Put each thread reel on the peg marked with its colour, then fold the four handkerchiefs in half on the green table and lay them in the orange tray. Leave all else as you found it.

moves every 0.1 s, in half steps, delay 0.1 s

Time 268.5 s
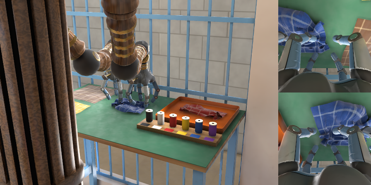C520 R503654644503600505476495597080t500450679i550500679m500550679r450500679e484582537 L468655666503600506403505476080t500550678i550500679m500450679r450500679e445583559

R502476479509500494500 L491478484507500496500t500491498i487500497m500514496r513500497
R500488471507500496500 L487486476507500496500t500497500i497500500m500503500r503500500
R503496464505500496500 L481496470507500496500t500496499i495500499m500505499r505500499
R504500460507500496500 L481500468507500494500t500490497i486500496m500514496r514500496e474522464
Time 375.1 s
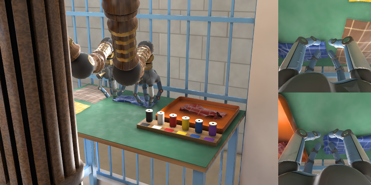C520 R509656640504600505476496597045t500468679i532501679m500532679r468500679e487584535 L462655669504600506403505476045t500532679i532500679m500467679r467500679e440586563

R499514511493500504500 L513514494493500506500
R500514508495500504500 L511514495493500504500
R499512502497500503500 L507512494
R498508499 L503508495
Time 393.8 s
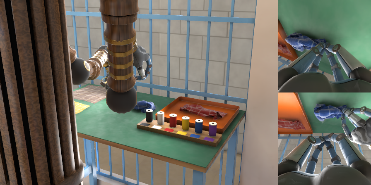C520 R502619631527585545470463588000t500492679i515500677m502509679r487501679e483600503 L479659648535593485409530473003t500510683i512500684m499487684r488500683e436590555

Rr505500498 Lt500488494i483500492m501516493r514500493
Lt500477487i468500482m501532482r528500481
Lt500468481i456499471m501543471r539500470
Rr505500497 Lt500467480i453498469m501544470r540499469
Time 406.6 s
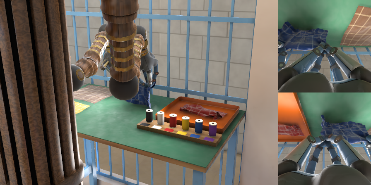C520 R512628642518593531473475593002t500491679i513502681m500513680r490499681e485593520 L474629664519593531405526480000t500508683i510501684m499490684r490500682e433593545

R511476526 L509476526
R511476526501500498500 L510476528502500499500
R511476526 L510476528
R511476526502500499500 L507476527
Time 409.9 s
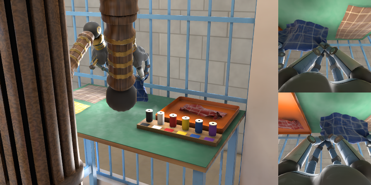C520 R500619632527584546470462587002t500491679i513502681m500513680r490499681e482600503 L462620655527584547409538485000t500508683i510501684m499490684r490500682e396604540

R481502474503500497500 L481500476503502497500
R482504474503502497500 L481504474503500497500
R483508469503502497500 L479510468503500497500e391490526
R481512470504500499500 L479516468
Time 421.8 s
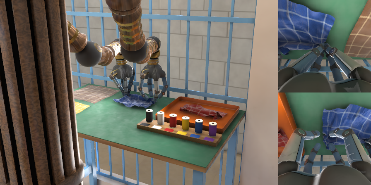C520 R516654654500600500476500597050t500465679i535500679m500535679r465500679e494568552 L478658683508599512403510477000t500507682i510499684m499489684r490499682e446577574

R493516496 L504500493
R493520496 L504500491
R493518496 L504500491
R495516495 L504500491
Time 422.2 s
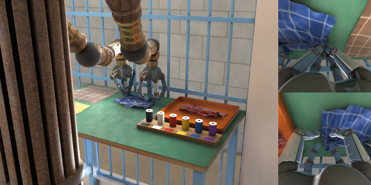C520 R515658654500600500476500597050t500465679i535500679m500535679r465500679e494567553 L478658683508599512403510476000t500507682i510499684m499489684r490499682e446577573

R499512496 L504498491
R501510496 L504498491
R501510496 L504500491
hold
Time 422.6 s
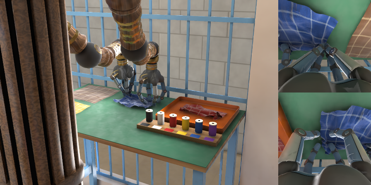C520 R514661654500600500476500597050t500465679i535500679m500535678r465500679e494567553 L479658681508599512403510477000t500507682i510499684m499489684r490499682e446578572

hold
hold
Rt500505500i495500500m500497501r504500500
hold
Rt500506500i495500500m500496500r504500500
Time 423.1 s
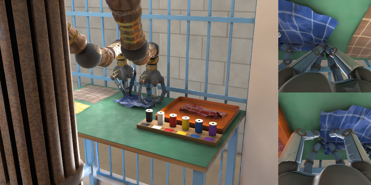C520 R514661654500600501476499597046t500467679i533500679m500533679r466500679e494567553 L479658681508599512403510477000t500507682i510499684m499489684r490499682e446578572

Rt500505500i495500500m500495500r504500500
Rt500505500i495500500m500495500r504500500
Rt500506500i495500500r504500500
Rt500506500i495500500m500495500r505500500
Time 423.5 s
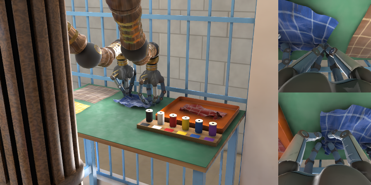C520 R514661654500600501476499597035t500474679i527500679m500529679r471500679e494567553 L479658681508599512403510477000t500507682i510499684m499489684r490499682e446578572

Rt500506500i495500500m500495500r505500500
Rt500506500i494500500m500495500r505500500
Rt500506500i494500500m500495500r505500500
Rt500506499i493500499m500495500r505500500
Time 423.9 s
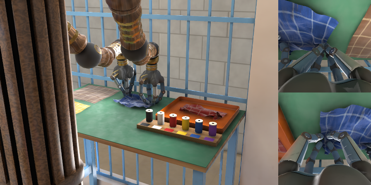C520 R514661654500600501476499597024t500482679i522500680m500525679r477500679e494567553 L479658681508599512403510477000t500507682i510499684m499489684r490499682e446578572

Rt500506500i493500499m500494500r505500500
R500504494t500506500i493500499m500494500r505500500
Rt500505500i493500499m500500499r506500500
Rt500507499i492501498m500501499r506500499
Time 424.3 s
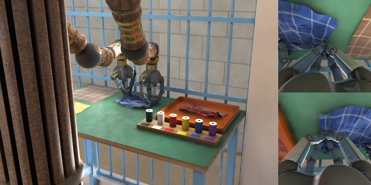C520 R514661654500600501476499597013t500488680i518499681m500520680r482500679e494567553 L479658681508599512403510477000t500507682i510499684m499489684r490499682e446578572

Rt500507499i493500498r506500499
Rt500507500i496500498r506500499
Rt500507500r507500499
Rt500502498r507500499
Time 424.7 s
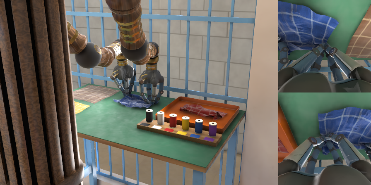C520 R514661654500600500476500597010t500493681i517501681m500523679r485501680e494566553 L479658681508599512403510477000t500507682i510499684m499489684r490499682e446578572

Rr509499498
Rr511499500
Rt500511496i488499494m499492496r511499494
Rt500522489i475500485m499478488r523500482
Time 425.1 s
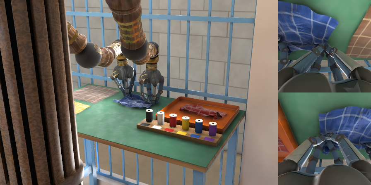C520 R515660654500600500476500597014t500490682i516500680m500523679r490500683e494567553 L480658681508599512403510477000t500507682i510499684m499489684r490499682e446578572

Rt500532481i465500475m500468479r535500469
Rt500533480i462498472m502467478r538498469
Rt500531480r537498470
Ri463496473
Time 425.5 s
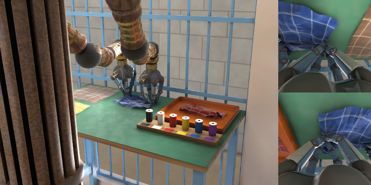C520 R515660654500600500476500597004t500495681i514505679m496518676r490503680e494567553 L480658681508599512403510477000t500507682i510499684m499489684r490499682e446578572

Rr537497471
Rt500530480
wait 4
R499504496
R499500496
R498496494
R498492494m503470480 L499496496
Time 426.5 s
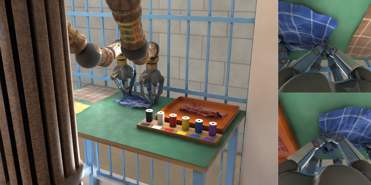C520 R515660654500600500476500597001t500495681i514505679m497516675r490503680e494567553 L480658681508599512403510477000t500507682i510499684m499489684r490499682e446578572

R499484496505500496500 L496488493
R499474496509500495500i469496476m502473482 L495478491502500499500
R496468495511500493500 L495472489504500499500
R498468494511500493500 L495470489
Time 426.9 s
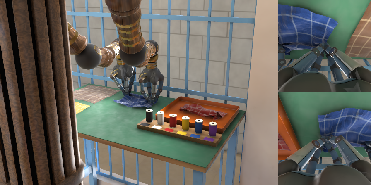C520 R514655654503600506476495597000t500496681i509504677m498515675r490503680e491574547 L479655680508599514403511477000t500507682i510499684m499489684r490499682e446579569

R498470494509500494500 L495472489501500498500
R499474496509500495500 L495476491501500498500e506498492
R499484496505500496500 L496486495502500499500
hold
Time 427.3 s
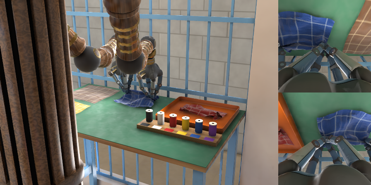C520 R514650653507599512476490597000t500496681i509504677m498515675r490503680e490578542 L478650678510598515404513477000t500507682i510499684m499489684r490499682e446580566

hold
L499498498
hold
hold
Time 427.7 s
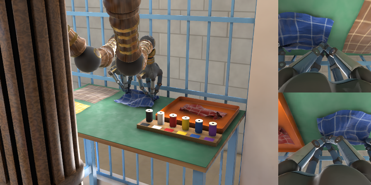C520 R514650653507599511476491597000t500496681i509504677m498515675r490503680e490578542 L478650678509598515404513477000t500507682i510499684m499489684r490499682e446580566

hold
R499498498
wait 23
R501494498502500499500 L499494498
R501488498504500499500 L499488496502500499500
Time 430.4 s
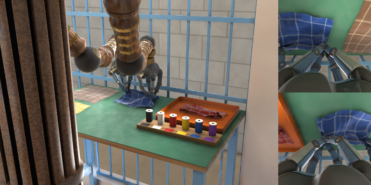C520 R514650653507599512476490597000t500496681i509504677m498515675r490503680e490578542 L478649678509598515404513477000t500507682i510499684m499489684r490499682e446580566

R499484498504500499500 L499482496
R501478496503500497500 L499480496503500497500
R501474496503500497500 L499474498505500496500
R501470498505500496500 L499470496505500496500
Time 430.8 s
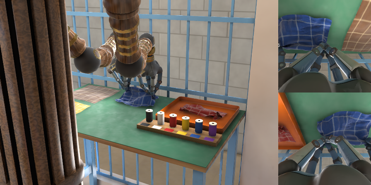C520 R515644653509598515475487596000t500496681i509504677m498515675r490503680e489580540 L478644678511598518404515477000t500507682i510499684m499489684r490499682e446581564

R504468499507500496500e493502498 L501468496
R503468497505500496500e493502498 L499468496504500499500
R501468498505500496500e498502499 L499468496505500496500
R501468498505500496500 L499470496505500496500
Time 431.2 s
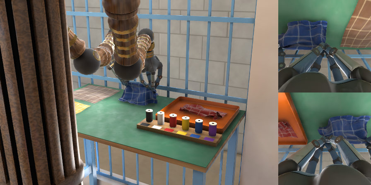C520 R515638654512597519475484596000t500496681i509504677m498515675r490503680e487582538 L478638678513597521404518478000t500507682i510499684m499489684r490499682e446582561

R501468498505500496500 L499468496505500496500
R501468498505500496500 L499468496505500496500
R501468498507500496500 L498468494504500499500e507496496
R501468498507500496500 L499468496504500499500e509494495
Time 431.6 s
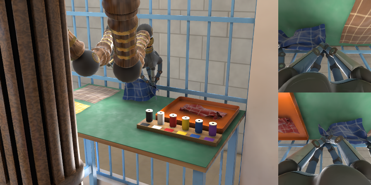C520 R516631654514596524474480595000t500496681i509504677m498514675r490503680e487583536 L478632677515596525405520478000t500507682i510499684m499489684r490499682e446583559

R503468497505500496500 L501468496505500496500e505496496
R504468499505500496500 L499470496505500496500e503498497
R501472498505500496500 L497474497
R501478498 L499478496504500499500
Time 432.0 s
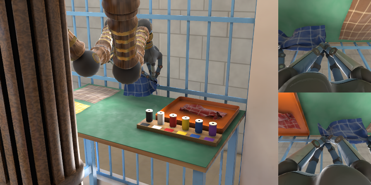C520 R516625654517595528474477594000t500496681i509504677m498514675r490503680e487584534 L478625677517595528405523479000t500507682i510499684m499489684r490499682e446583558

R501484498502500499500 L499482498
R501486498504500499500 L501488498501500498500
L501492498
hold
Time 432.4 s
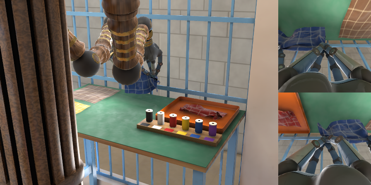C520 R517622654518594530474476593000t500496681i509504677m498514675r490503680e487585534 L478623677518594529405525479000t500507682i510499684m499489684r490499682e446583557

hold
hold
hold
hold
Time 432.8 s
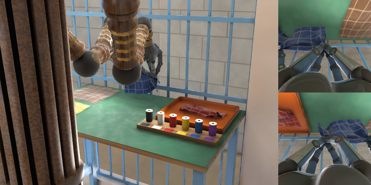C520 R517622654518594530474476593000t500496681i509504677m498514675r490503680e487585534 L478623677518594529405525479000t500507682i510499684m499489684r490499682e446583557

hold
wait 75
R502500501 L501500502502500499500
R504504507 L504504505
R507508511502500499500 L507508511502500499500
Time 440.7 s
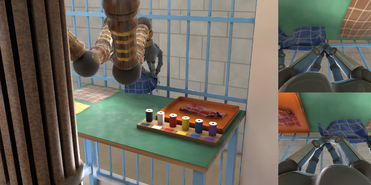C520 R517623655518594530474475593000t500496681i509504677m498514675r490503680e487584535 L479623678518594530405525479000t500507682i510499684m499489684r490499682e446583558

R510510514503500497500 L510510514504500499500
R513514519503500497500 L513514519
R515516523504500499500 L515516523503500497500
R516518522506500498500 L515518525505500496500
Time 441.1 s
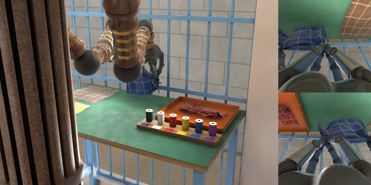C520 R520626660519593531473474593000t500496681i509504677m498514675r490503680e488582537 L481627683519593531406526480000t500507682i510499684m499489684r490499682e447581560

R515516523505500496500 L515518523505502496500
R511516518503500497500 L511516518505500496500
R509518512504500499500 L508516512
R505520505504500499500 L505518505504500499500e504496505
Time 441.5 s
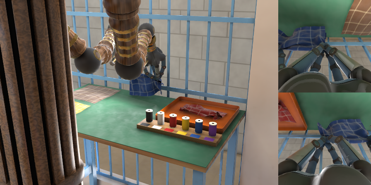C520 R523631665520592534473472592000t500496681i509504677m498514675r490503680e489581539 L484631688521592534406528481000t500507682i510499684m499489684r490499682e447581563

R502518501 L502518499e502500501
R498518494 L498520494e496504499
R495520489 L495520491e491506496
R492520486 L492518488e490508494
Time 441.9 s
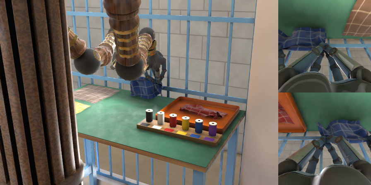C520 R523636664521592534473471592000t500496681i509504677m498514675r490503680e489582537 L484636688521591535406529481000t500507682i510499684m499489684r490499682e445582561

R491518484 L489518484e490508494
R491516484 L491518482e492508494
R491518482 L491518482498500501500
R490520478498500501500 L488518478
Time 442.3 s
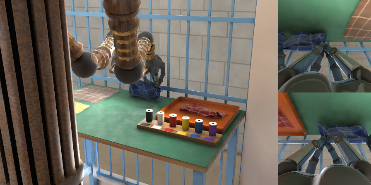C520 R521640661521592535473471592000t500496681i509504677m498514675r490503680e488585533 L482640684521592534406529481000t500507682i510499684m499489684r490499682e443585558

R488516478 L488518478499500502500
R488516478497500503500 L488516478
R487518476 L487516476498500501500
R488516478498500501500 L487516476496500501500
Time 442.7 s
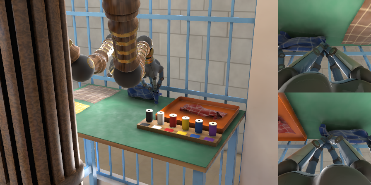C520 R518645656519593533473473592000t500496681i509504677m498514675r490503680e487587530 L479645680520592533406527481000t500507682i510499684m499489684r490499682e439588555

R486516479498500501500 L486516479
R488516478 L486518479498500501500
R487516476499500502500 L487518476498500501500
R488516478497500503500 L487516476499500502500
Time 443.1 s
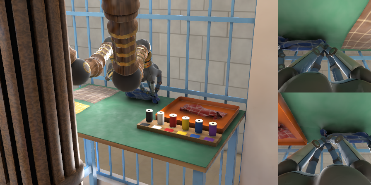C520 R515649651518593531474474593000t500496681i509504677m498514675r490503680e487590526 L476650674519593531406526480000t500507682i510499684m499489684r490499682e435591552

R490518478 L488516478499500502500
R488516478496500501500 L490514480496502501500
R488514478 L488514480496502501500e499502496
R488512480497500503500 L488512480497500503500
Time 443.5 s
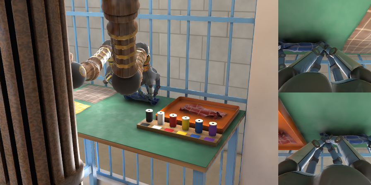C520 R513652647518594529474476593000t500496681i509504677m498514675r490503680e486591523 L474653671518594529405525480000t500507682i510499684m499489684r490499682e432593550

R490512480495500504500 L490512480495500504500
R491508484495500504500 L491510482493500504500
R491508484495500504500 L489510484493500504500
R491508484493500504500 L489508484495500504500
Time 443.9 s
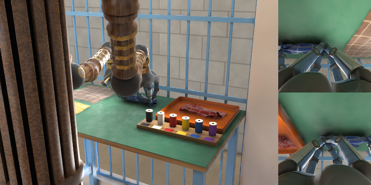C520 R511655644515596525474479594000t500496681i509504677m498514675r490503680e486592522 L472656667516596525405521479000t500507682i510499684m499489684r490499682e431593549

R491508484493500504500 L489508482495500504500
R491506484495500504500 L491508484493500504500
R491508484495500504500 L491508484493500504500
R492508486495500504500 L492506486495500504500
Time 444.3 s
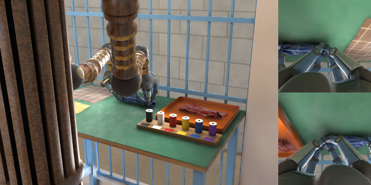C520 R508658640512597520475483595000t500496681i509504677m498514675r490503680e486592522 L469658663513597520404517478000t500507682i510499684m499489684r490499682e431594549

R492506488495500504500 L492506488497500503500
R495504491 L495504491497500503500
R498502492498500501500 L498502492
R498500494 L498498494498500501500
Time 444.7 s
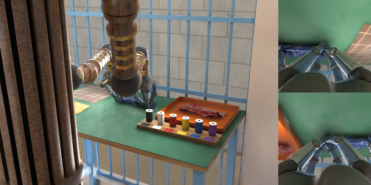C520 R507659638511598518475485596000t500496681i509504677m498514675r490503680e486592522 L469659662511598518404515477000t500507682i510499684m499489684r490499682e430594549

hold
L499498498
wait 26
Rt500529481i470496476m502474482 Lt500468479i456501470m501546467r541501469
Rt500516489i482496485m502484489r523497482 Lt500480487i468501479m501530481r527501479
Rt500492497i506496497m502504499r493497498 Lt500506495i499501492m501502491r497501494
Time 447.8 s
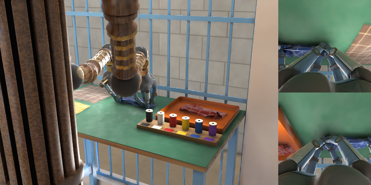C520 R507659638511598518475485596000t500495681i509505677m498514675r489503680e486592522 L468659661511598518404515477000t500507682i510499684m499489684r490499682e430594549

Rt500473498i522496502m502519504r478497499 Lt500525497i521501496m501480495r479501499
Rt500472499i527496504m502523506r475497501 Lt500525499i525500497m502475496r477501499
Rr481499501 Lt500519501i525500498m501475499
Rt500491500i510499502m500507502 Lt500508499i512500499m500488500
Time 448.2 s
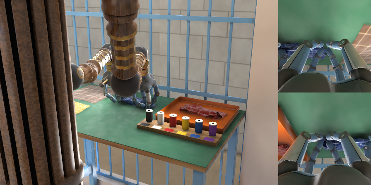C520 R507659638511598518475485596042t500470679i530500678m500532678r470500679e486592522 L468659661511598518404515477039t500530680i528500679m500471679r472500679e430594549

Rt500497500i502500500m500501500r498500500 Lt500503499i503500500m500497500r496500500
Rt500499500
hold
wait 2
R499496498t500499500i502500500m500502500r498500500 L499494498t500502500i501500500m500499501r498500500
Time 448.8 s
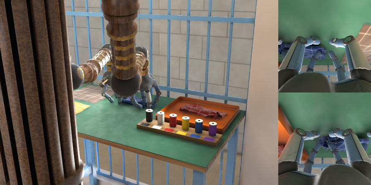C520 R507659638511598518475485596051t500465679i535500679m500535679r465500679e486592522 L468659661511598518404515477050t500535679i535500679m500465678r465500679e430594549

R501492498t500498500i503500500m500503500r497500500 L498490499t500503500i503500500m500498501r497500500
R501486498t500497500 L498488499t500503500m500498500
R501482496i502500500m500502500r498500500 L498484499m500498500r498500500
R503480495t500497500i503500500m500503500r497500500 L498480499t500502500i503500500m500497500r497500500
